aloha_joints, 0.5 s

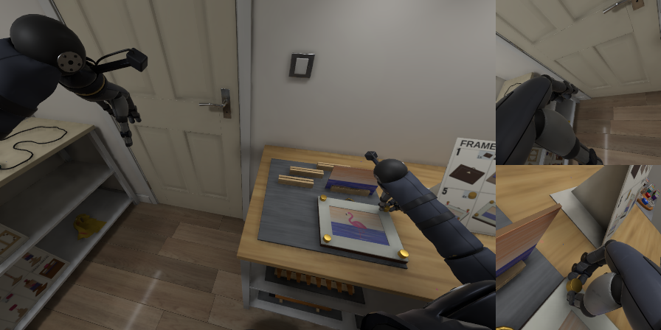R joints -8 54 16 106 18 -110 94, 364 -597 45, 1 0 -100, -20 -98 0, 13, tips 14 32 124, 24 59 125, 7 60 125, -10 43 56, -22 41 51. L joints 92 32 -63 93 61 -97 52, 611 141 341, 0 0 -100, -100 0 0, 96, tips 15 12 123, 21 -106 124, 4 -106 125, -13 -107 122, -28 -104 102. Torso joints 667. Base. Camera 132 -24 585, 72 -21 -67, -28 -96 0
[1.612, 0.564, -1.096, 1.615, 1.068, -1.700, 0.900, 1.00, 0.015, 0.012, 0.123, 0.021, -0.106, 0.124, 0.004, -0.106, 0.125, -0.013, -0.107, 0.122, -0.028, -0.104, 0.102, -0.139, 0.943, 0.277, 1.848, 0.318, -1.918, 1.648, 0.13, 0.014, 0.032, 0.124, 0.024, 0.059, 0.125, 0.007, 0.060, 0.125, -0.010, 0.043, 0.056, -0.022, 0.041, 0.051, 0.667, 0.000, 0.000, 0.000]

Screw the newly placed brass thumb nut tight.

[1.612, 0.564, -1.095, 1.617, 1.069, -1.700, 0.900, 1.00, 0.015, 0.012, 0.123, 0.021, -0.106, 0.124, 0.004, -0.106, 0.125, -0.013, -0.107, 0.122, -0.028, -0.104, 0.102, -0.124, 0.948, 0.265, 1.836, 0.323, -1.933, 1.644, 0.00, 0.016, 0.035, 0.123, 0.024, 0.057, 0.124, 0.006, 0.059, 0.124, -0.010, 0.043, 0.056, -0.021, 0.041, 0.052, 0.667, 0.000, 0.000, 0.000]
